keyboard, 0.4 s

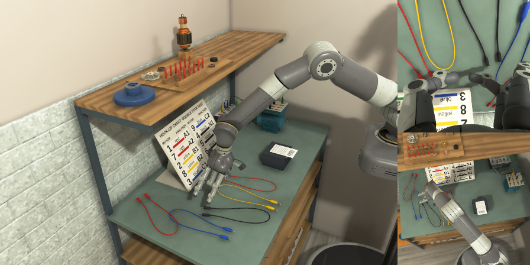R 31 831 1013, -15 99 3, -58 -6 -81, 19, tips 0 -23 158, 30 119 162, 0 20 161, -30 125 157. Base. Camera 910, -3 49 87, 100 6 0

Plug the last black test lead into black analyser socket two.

> a43 f14 s53 k2 q21 l6
